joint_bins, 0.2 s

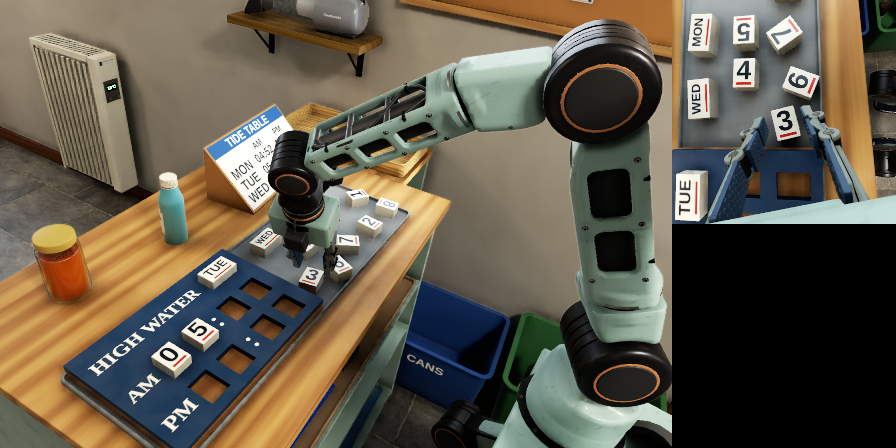R joints -29 19 -13 108 -24 55 102, 496 30 73, 14 -38 -91, -94 -33 -1, 47. Torso joints 122. Base. Camera 104 566 638, 45 -68 -58, -79 -60 9

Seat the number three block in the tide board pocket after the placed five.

128 132 127 129 128 124 131 87 128 128 128 128
